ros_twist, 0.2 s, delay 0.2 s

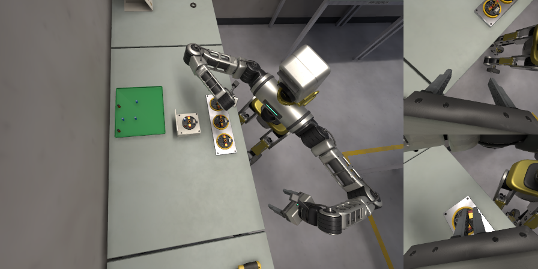R 194 -215 101, -52 -35 -78, -57 82 1, 11. L 379 306 178, 0 -42 -91, -100 -1 0, 84. Base. Camera 700 60 953, -29 -21 -93, -77 63 10

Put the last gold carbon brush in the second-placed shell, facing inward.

right_twist: {linear: {x: 0.015, y: -0.044, z: -0.074}, angular: {x: -0.03, y: 0.00, z: 0.52}}
right_gripper: {position: 0.000}
left_twist: {linear: {x: 0.000, y: 0.000, z: 0.000}, angular: {x: 0.00, y: 0.00, z: 0.00}}
left_gripper: {position: 0.084}
cmd_vel: {linear: {x: 0.000, y: 0.000}, angular: {z: 0.00}}
